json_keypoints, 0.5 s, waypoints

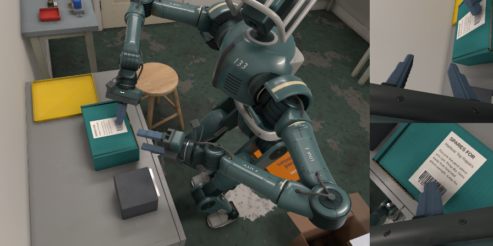R 492 -11 89, 29 42 -86, 83 -56 1, 0. L 452 169 192, 79 -60 -14, -17 1 -98, 60. Base. Camera 590 692 906, -29 -59 -76, -94 33 11
{"right": {"points": [456.9, -61.2, 191.7, 483.4, -5.1, 88.5, 499.9, -16.3, 88.6]}, "left": {"points": [358.2, 241.7, 208.9, 445.5, 169.7, 152.3, 459.4, 169.2, 231.2]}, "base": [0.0, 0.0, 0.000]}

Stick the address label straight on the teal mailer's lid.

{"right": {"points": [438.1, -111.7, 261.4, 451.0, -37.9, 159.5, 510.9, -91.0, 160.0]}, "left": {"points": [358.4, 241.7, 209.0, 445.7, 169.8, 152.3, 459.7, 169.3, 231.2]}, "base": [0.1, -0.1, 0.000]}
